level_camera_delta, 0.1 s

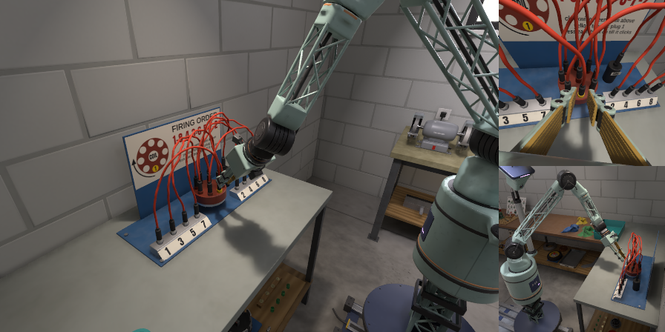R -79 498 830, -44 72 53, 77 0 64, 27. Base. Camera 661, 1 47 88, 100 -2 0

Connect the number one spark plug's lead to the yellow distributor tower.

R523465478500500500540 B500500500
